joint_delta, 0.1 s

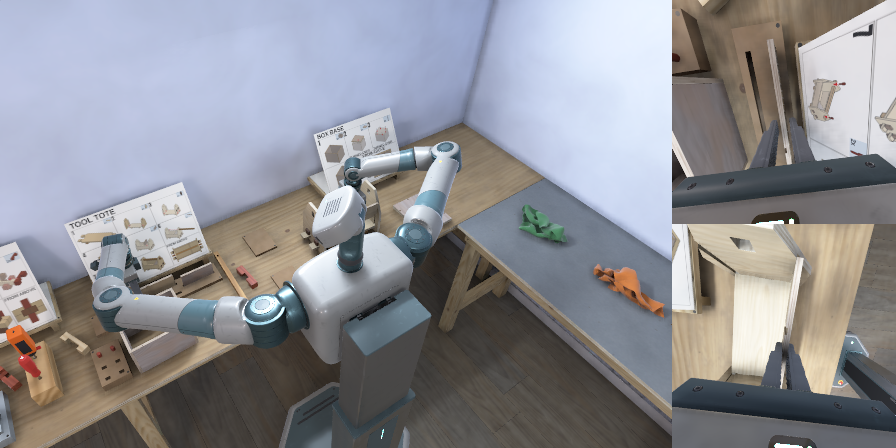R joints 99 61 -113 115 87 -75 -34, 527 -357 999, 0 0 -100, -100 3 0, 8. L joints 78 50 -92 66 88 -76 -73, 690 489 925, 0 0 -100, 100 1 0, 21. Torso joints 812. Base. Camera -550 476 2342, 57 -40 -71, -55 -83 3

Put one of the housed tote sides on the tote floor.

R466494493491470528505492 L483494501488496516495500 B500500500
